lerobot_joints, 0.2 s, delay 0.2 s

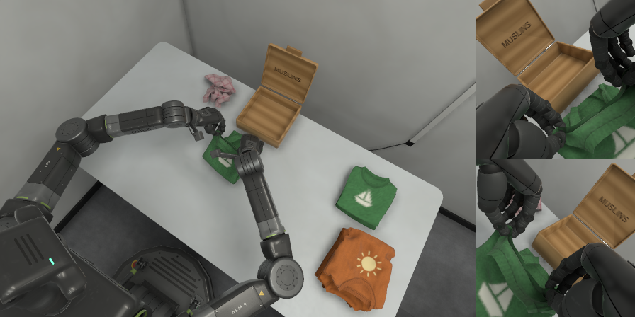R joints 84 32 -72 85 60 -60 36, 644 -83 128, 2 16 -99, 94 34 8, 0, tips 17 45 121, 22 58 125, 4 54 124, -12 51 122, -27 53 109. L joints 87 24 -75 76 61 -58 36, 664 39 126, 1 -16 -99, -94 34 -7, 0, tips 17 -45 122, 22 -58 126, 5 -57 126, -13 -51 122, -28 -52 110. Torso joints 186. Base. Camera 264 -312 1072, 34 22 -91, 53 -85 -1
{"right_j1.pos": 84.3, "right_j2.pos": 31.8, "right_j3.pos": -71.7, "right_j4.pos": 84.9, "right_j5.pos": 60.4, "right_j6.pos": -59.7, "right_j7.pos": 35.7, "right_grip.pos": 0, "right_thumb_x.pos": 16.5, "right_thumb_y.pos": 45.3, "right_thumb_z.pos": 121.4, "right_index_x.pos": 21.6, "right_index_y.pos": 58.0, "right_index_z.pos": 125.4, "right_middle_x.pos": 4.1, "right_middle_y.pos": 54.2, "right_middle_z.pos": 124.0, "right_ring_x.pos": -12.1, "right_ring_y.pos": 50.5, "right_ring_z.pos": 121.6, "right_little_x.pos": -27.4, "right_little_y.pos": 52.7, "right_little_z.pos": 109.3, "left_j1.pos": 87.0, "left_j2.pos": 23.8, "left_j3.pos": -74.7, "left_j4.pos": 76.2, "left_j5.pos": 61.0, "left_j6.pos": -58.3, "left_j7.pos": 36.0, "left_grip.pos": 0, "left_thumb_x.pos": 16.6, "left_thumb_y.pos": -44.7, "left_thumb_z.pos": 122.0, "left_index_x.pos": 21.7, "left_index_y.pos": -57.8, "left_index_z.pos": 125.8, "left_middle_x.pos": 4.5, "left_middle_y.pos": -57.1, "left_middle_z.pos": 125.8, "left_ring_x.pos": -12.8, "left_ring_y.pos": -50.6, "left_ring_z.pos": 121.6, "left_little_x.pos": -27.6, "left_little_y.pos": -52.2, "left_little_z.pos": 109.5, "t1.pos": 185.9, "forward.pos": 0.0, "left.pos": 0.0, "turn_left.pos": 0.0}

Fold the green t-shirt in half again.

{"right_j1.pos": 81.2, "right_j2.pos": 28.9, "right_j3.pos": -72.4, "right_j4.pos": 76.8, "right_j5.pos": 59.6, "right_j6.pos": -54.0, "right_j7.pos": 31.2, "right_grip.pos": 0, "right_thumb_x.pos": 18.7, "right_thumb_y.pos": 68.0, "right_thumb_z.pos": 109.5, "right_index_x.pos": 19.9, "right_index_y.pos": 39.9, "right_index_z.pos": 117.7, "right_middle_x.pos": 4.5, "right_middle_y.pos": 48.0, "right_middle_z.pos": 121.3, "right_ring_x.pos": -12.1, "right_ring_y.pos": 50.5, "right_ring_z.pos": 121.6, "right_little_x.pos": -27.4, "right_little_y.pos": 53.1, "right_little_z.pos": 109.3, "left_j1.pos": 84.9, "left_j2.pos": 19.8, "left_j3.pos": -76.9, "left_j4.pos": 66.4, "left_j5.pos": 61.7, "left_j6.pos": -51.8, "left_j7.pos": 31.4, "left_grip.pos": 0, "left_thumb_x.pos": 19.4, "left_thumb_y.pos": -68.5, "left_thumb_z.pos": 109.8, "left_index_x.pos": 19.9, "left_index_y.pos": -39.3, "left_index_z.pos": 118.0, "left_middle_x.pos": 4.7, "left_middle_y.pos": -47.7, "left_middle_z.pos": 121.2, "left_ring_x.pos": -12.8, "left_ring_y.pos": -50.5, "left_ring_z.pos": 121.6, "left_little_x.pos": -27.6, "left_little_y.pos": -52.2, "left_little_z.pos": 109.5, "t1.pos": 185.5, "forward.pos": 0.0, "left.pos": 0.0, "turn_left.pos": 0.0}
